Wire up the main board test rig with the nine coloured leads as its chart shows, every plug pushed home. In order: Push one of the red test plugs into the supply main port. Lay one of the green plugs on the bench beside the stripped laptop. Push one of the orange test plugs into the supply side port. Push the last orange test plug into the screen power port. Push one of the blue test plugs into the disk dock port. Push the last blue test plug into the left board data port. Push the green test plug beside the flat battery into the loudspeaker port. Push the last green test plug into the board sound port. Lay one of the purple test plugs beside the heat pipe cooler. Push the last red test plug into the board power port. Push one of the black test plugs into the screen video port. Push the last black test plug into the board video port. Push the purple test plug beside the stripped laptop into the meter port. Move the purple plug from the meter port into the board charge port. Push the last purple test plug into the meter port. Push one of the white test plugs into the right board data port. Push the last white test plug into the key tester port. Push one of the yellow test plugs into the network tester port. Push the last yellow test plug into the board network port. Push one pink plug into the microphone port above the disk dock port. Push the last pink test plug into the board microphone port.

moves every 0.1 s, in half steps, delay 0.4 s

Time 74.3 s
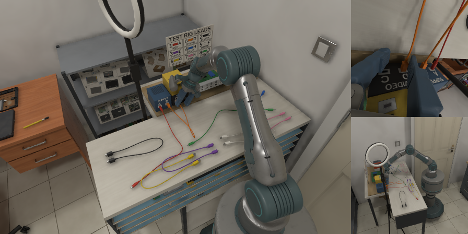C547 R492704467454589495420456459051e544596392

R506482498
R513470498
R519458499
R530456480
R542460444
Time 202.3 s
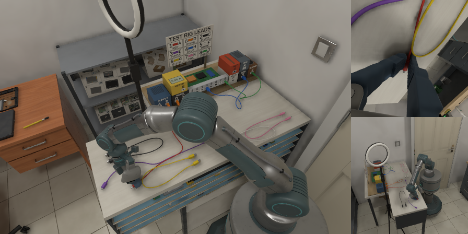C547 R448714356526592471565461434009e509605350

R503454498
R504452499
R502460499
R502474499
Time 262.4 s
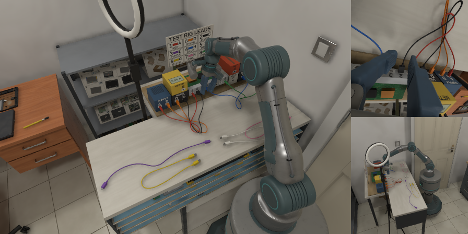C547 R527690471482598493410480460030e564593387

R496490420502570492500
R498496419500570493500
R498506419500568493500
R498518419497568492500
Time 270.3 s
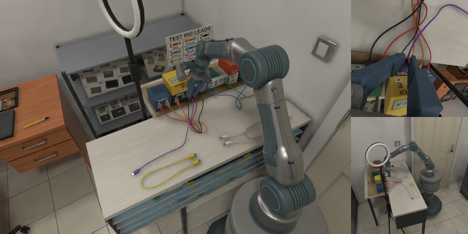C547 R507687463468594489416467457011e559594386

hold
hold
hold
R493498507501502502500
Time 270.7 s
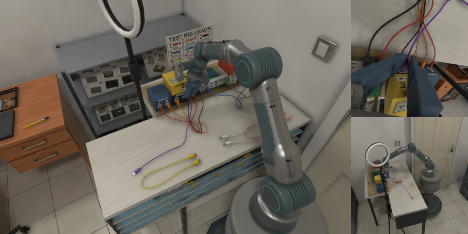C547 R505689466468594490416466457011e558596388

R488498518
R488498518
R492498513
R495496511
R497498509
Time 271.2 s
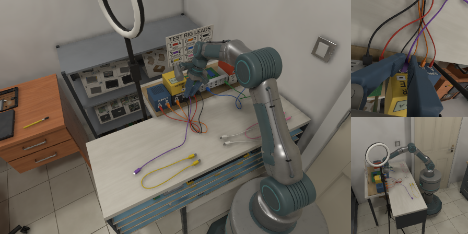C547 R504689467467594490416466458011e557597389

R496498508
R496498508
hold
R497498507503500501500
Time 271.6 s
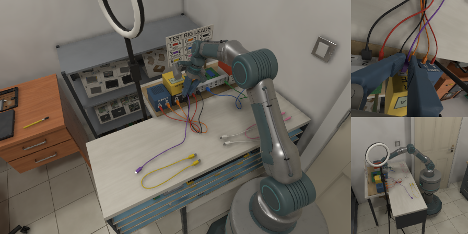C547 R503689470467594490416466458011e556599391

hold
hold
R496496505499502506500
R495496506497502509500
R496498508503500498500
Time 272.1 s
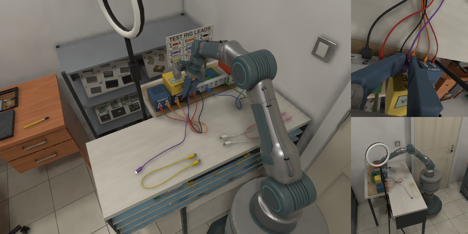C547 R503689471467594490416466458011e556600392

R497500509511498485500
R496498508509500492500
R496498505499500506500
hold
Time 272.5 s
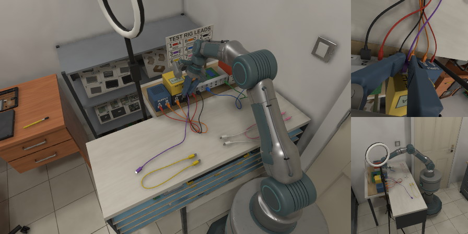C547 R502689471466593489416464459011e556600393

hold
R498498504
hold
hold
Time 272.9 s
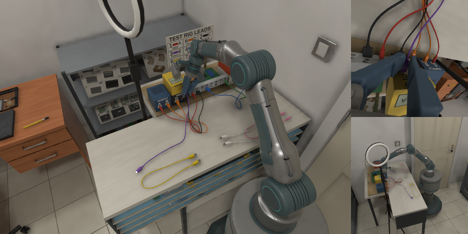C547 R502689471467594490416466458011e556600393

R496498508
R494498509
hold
hold
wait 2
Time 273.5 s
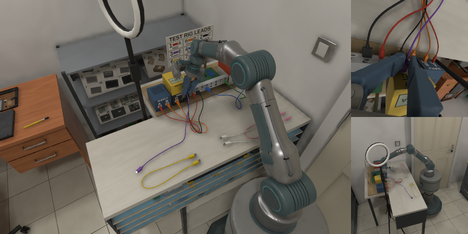C547 R502689471468594490415467458011e555601393

hold
hold
R494498509504500502510
R494498509504500502505
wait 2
R508494487
R512494475
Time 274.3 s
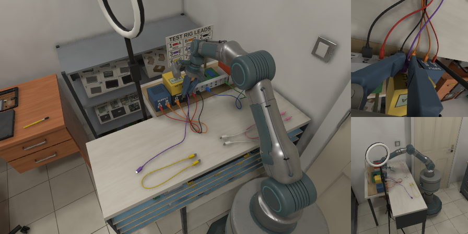C547 R502689472467594490416466458016e555601393

R513498469501500494500
R513502477507500485500
R510506486512500475500
R508508494512502468500
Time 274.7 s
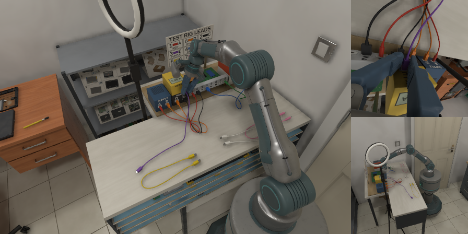C547 R502689472467594491416467458016e556599391

R504508499512502468500
R505508504511502470500
R504502502510502479500
hold
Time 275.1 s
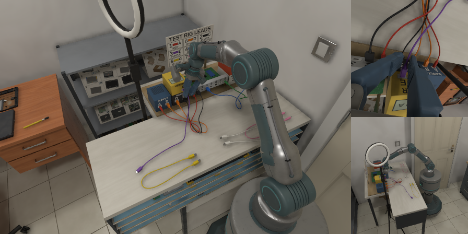C547 R504690468479598496412480457016e553596387

R502498499502500496500
hold
hold
R502496499500500500484
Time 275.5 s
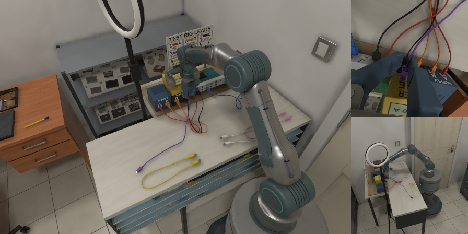C547 R505692469498600504409499458016e549597386

hold
hold
hold
hold
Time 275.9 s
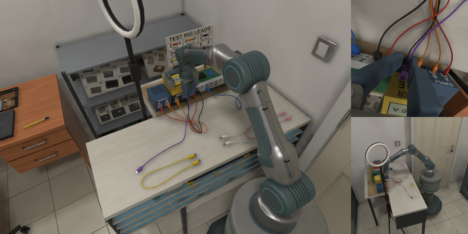C547 R505692469499600504409500458016e549597386

hold
hold
hold
R501498494
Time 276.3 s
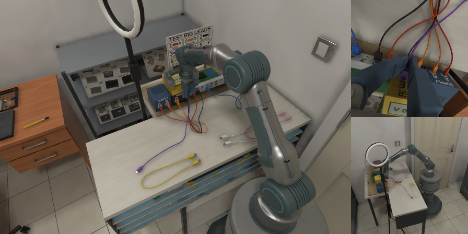C547 R505692469499600504409500458006e549597386

R502500492
R505500487
R510498479
R516496467
R521492456
R516490467
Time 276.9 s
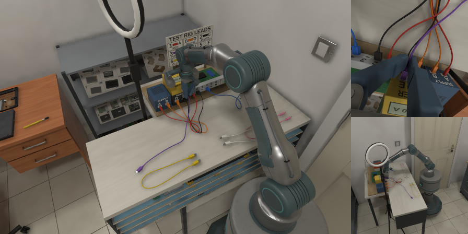C547 R505692469498600504409500458005e549597385

R508494483
R502498496
hold
R502498499
